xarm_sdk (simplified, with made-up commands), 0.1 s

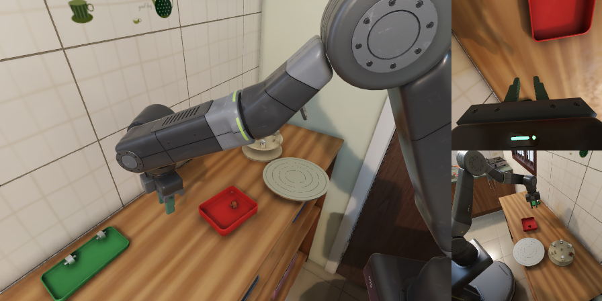R 676 -79 75, 10 -6 -99, -76 64 -12, 28. Base. Camera 426 297 520, 20 -80 -57, -97 -22 -3
arm.set_servo_cartesian([675.9, -78.5, 75.4, -173.4, 1.2, -130.0])
arm.set_gripper_position(220)
base.move(0.0, 0.0, 0.0)

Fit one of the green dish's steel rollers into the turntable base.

arm.set_servo_cartesian([725.9, -49.4, 76.3, -171.2, 1.2, -123.0])
base.move(-0.1, -0.1, 0.0)
